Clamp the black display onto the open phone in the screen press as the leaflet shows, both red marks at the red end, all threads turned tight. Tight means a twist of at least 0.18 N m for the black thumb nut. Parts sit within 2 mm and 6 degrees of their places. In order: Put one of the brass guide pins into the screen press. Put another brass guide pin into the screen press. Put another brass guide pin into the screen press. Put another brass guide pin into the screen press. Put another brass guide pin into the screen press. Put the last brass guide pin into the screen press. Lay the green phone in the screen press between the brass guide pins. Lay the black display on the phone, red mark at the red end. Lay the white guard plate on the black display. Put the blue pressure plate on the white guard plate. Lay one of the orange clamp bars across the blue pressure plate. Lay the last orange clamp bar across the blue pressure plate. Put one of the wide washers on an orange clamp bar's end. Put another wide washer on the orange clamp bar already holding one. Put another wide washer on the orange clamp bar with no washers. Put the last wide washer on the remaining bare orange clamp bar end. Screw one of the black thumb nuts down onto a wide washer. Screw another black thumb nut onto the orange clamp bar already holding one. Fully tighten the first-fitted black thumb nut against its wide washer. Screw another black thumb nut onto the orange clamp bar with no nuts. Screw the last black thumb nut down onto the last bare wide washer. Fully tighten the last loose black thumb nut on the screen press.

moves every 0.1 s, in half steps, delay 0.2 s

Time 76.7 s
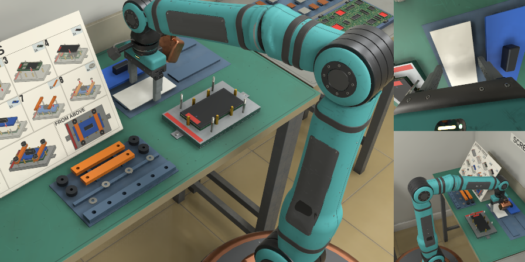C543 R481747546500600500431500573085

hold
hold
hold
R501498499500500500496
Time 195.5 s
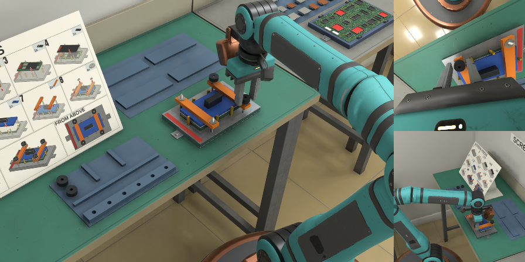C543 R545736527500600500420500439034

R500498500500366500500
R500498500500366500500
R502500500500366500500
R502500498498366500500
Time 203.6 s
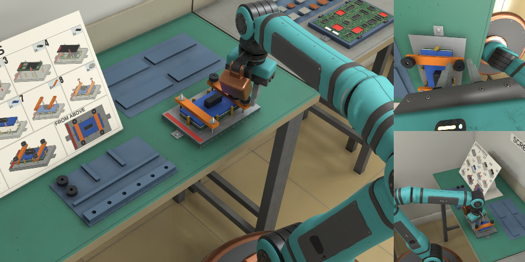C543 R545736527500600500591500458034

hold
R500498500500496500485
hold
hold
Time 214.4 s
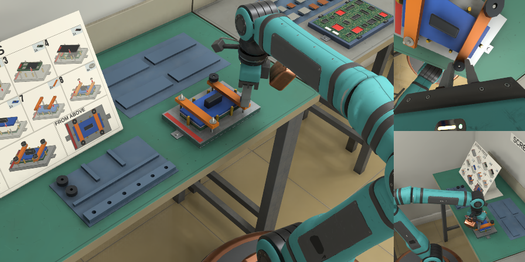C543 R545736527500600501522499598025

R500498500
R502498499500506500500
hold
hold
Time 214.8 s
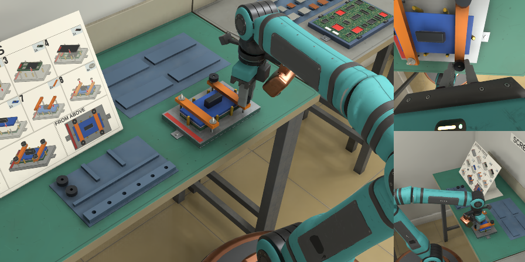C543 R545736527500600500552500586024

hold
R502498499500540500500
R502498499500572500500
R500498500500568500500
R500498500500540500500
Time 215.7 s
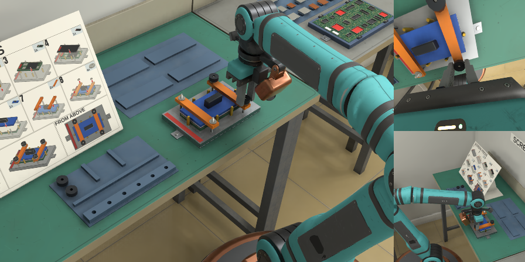C543 R545736527500600500578500563025

R501500498500502500510
R501500498500502500509
hold
hold
hold
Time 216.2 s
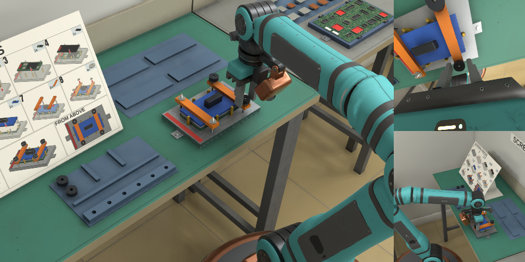C543 R545736527500600500578500562034

hold
R500478500
R500462500502494501500
R496454505502466501500
R494458508500432500500
R489470512500400500500
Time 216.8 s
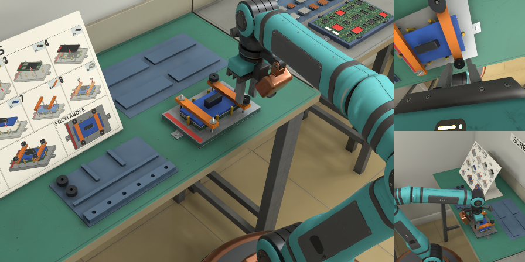C543 R545733527500600500577500564034

R486478515500382500500
R484486515500374500500
R485490515500372500500
R485492516500370500500
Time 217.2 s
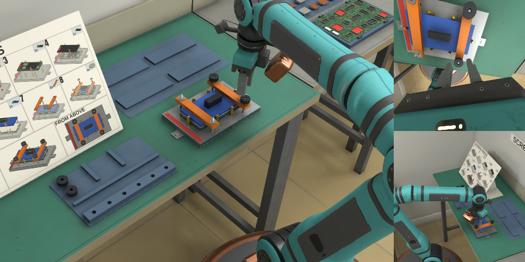C543 R543728530500600500530500595034

R486492516500370500500
R485494516502370500500
R485496516502370501500
R486496515502370501500
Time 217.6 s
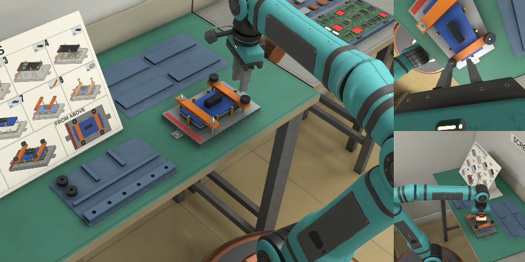C543 R540727532500600500456500590034

R485496516500370500500
R485496516500370500500
R485498516500370500500
R485498514500370500500
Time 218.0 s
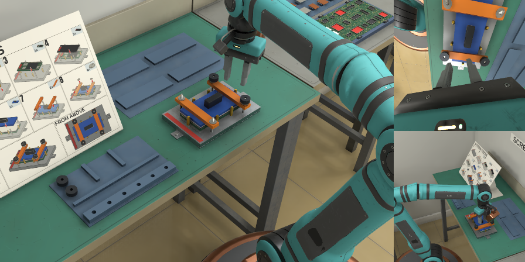C543 R538726535500600500406500535034

R485500513500370500500
R486500514500370502500
R487500515499370502500
R487500516500370500500
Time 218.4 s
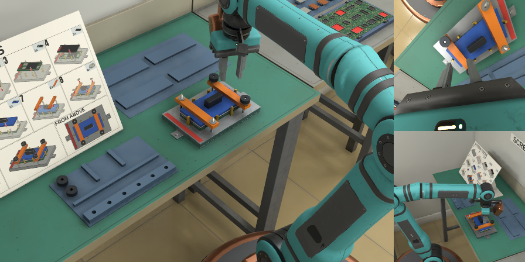C543 R535726538500600500408500460034

R486500514500370500500
R484500515500370500500
R485502515501370502500
R486502515501370502500
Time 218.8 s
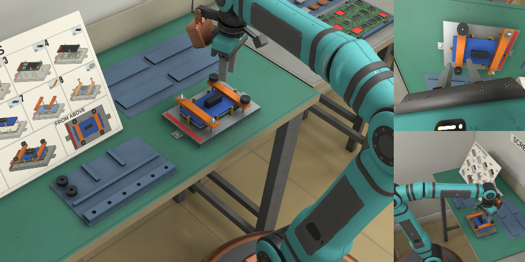C543 R532727541500600500461500408034

R486504516500370500500
R487504515500368500500
R485506517500368500500
R486508515500368500500
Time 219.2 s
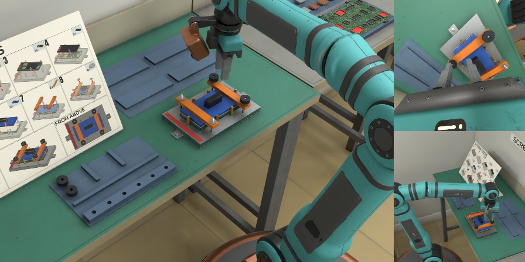C543 R530727544500600500536500407034

R486510515500370500500
R488516513500380500500
R488520511500396500500
R492516507500432500500
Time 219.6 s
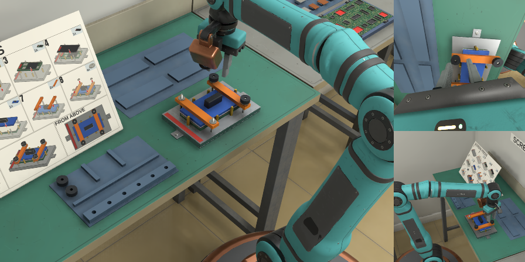C543 R527729546500600500591500458034

R496508503500464500500
hold
hold
hold
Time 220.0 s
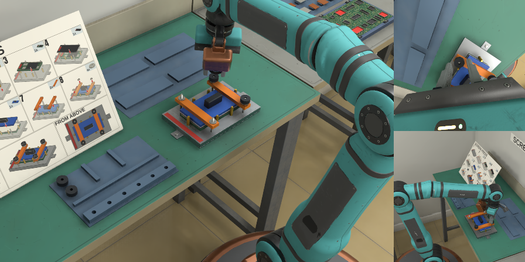C543 R526732548500600500600500496034

hold
R500508498
R500518498
R502524498
R502520498
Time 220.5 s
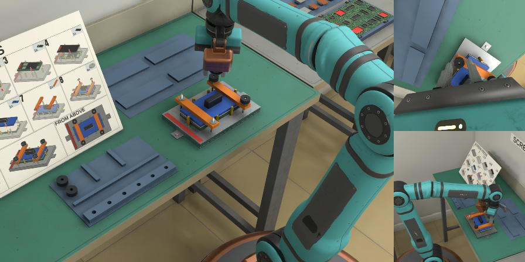C543 R526733548500600500600500496034

R502512498
hold
hold
R500498500500500500483
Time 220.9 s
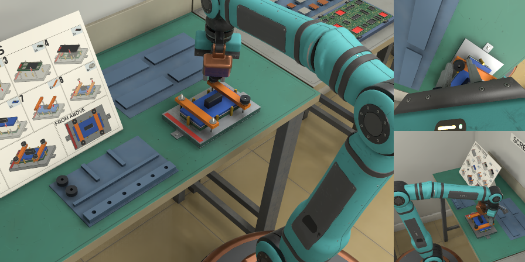C543 R526736548500600500600500496034

hold
hold
hold
R502498498500508500500
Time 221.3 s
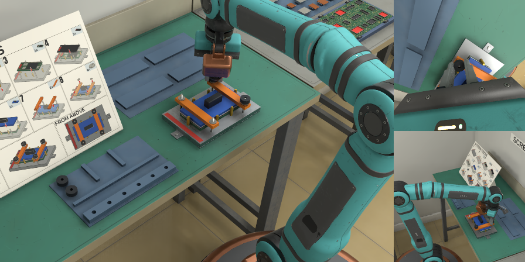C543 R526736548500600500600500496024

R502498498500542500492
R502498498500584500500
R502498500500614500500
R502498500500626500500
R502498499500630500500
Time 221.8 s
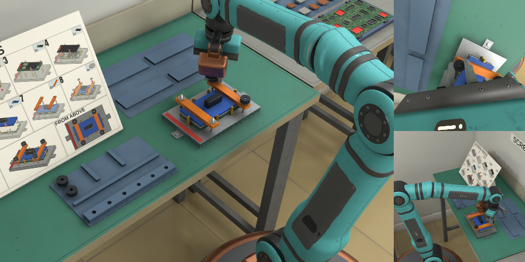C543 R526736548500600500597500476023

R502498499500630500500
R501498499500632500500
R501498498500632500500
R501498498500632500500
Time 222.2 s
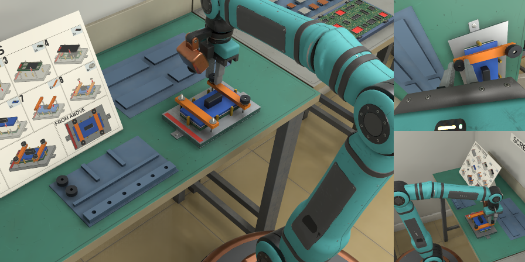C543 R526736548500600500555500417023

R502498498500630500500
R502498498500630500500
R502498500500632500500
R502498499500632500500
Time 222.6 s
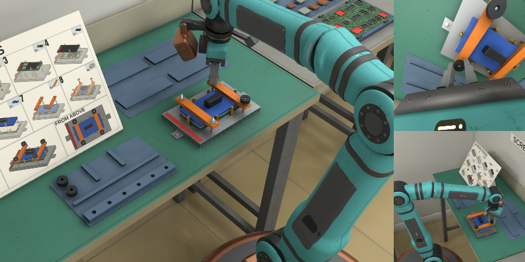C543 R526736548500600500482500402023

R502498499500632500500
R501498499500632500500
R501498498500632500500
R501498498500632500500
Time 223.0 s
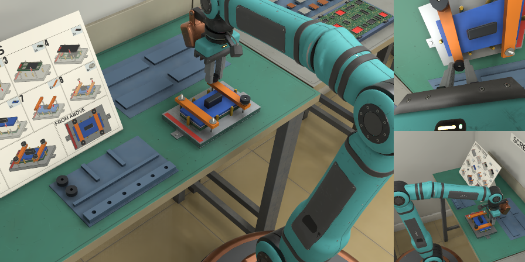C543 R526736548500600500419500441024

R502498499500634500500
R502498498500634500500
R502498498500634500500
R502498499500632500500
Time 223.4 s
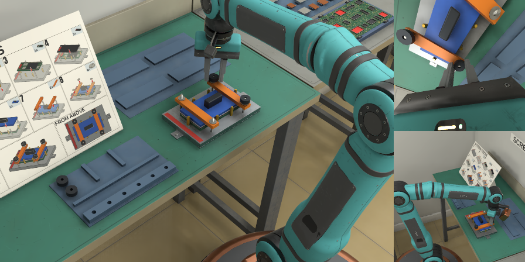C543 R526736548500600500401500513026

R502498499500632500500
R502498499500632500500
R501498498498632499500
R501500498498624499500
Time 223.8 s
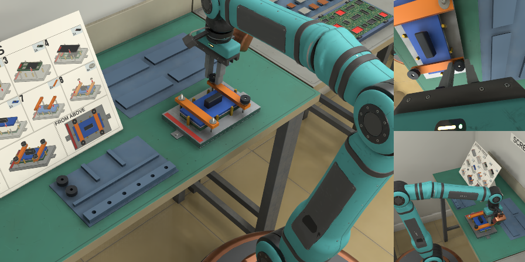C543 R526736548499600500438499578026

R501500498500608500500
R500500498500574500500
hold
hold
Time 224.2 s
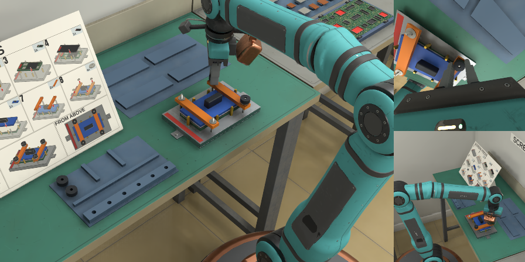C543 R526736548499600500505500600026

hold
R502498500500502500500
hold
R502498500500502500510
R502498500500502500509
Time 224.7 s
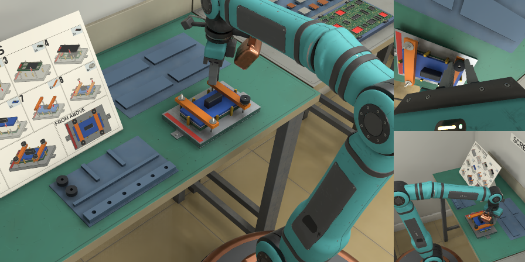C543 R526736548500600500521500598025

hold
hold
hold
hold
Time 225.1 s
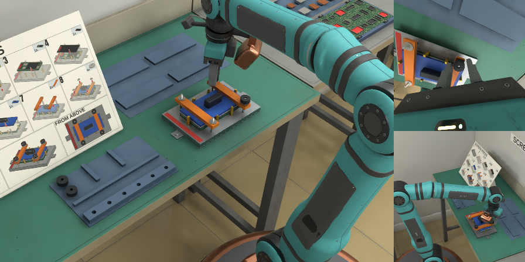C543 R526736548500600500522500597034

R500478498
R496458493500496500500
R479452472500474500500
R455458444500450500500
R432474419500426500500
R418484402500412500500
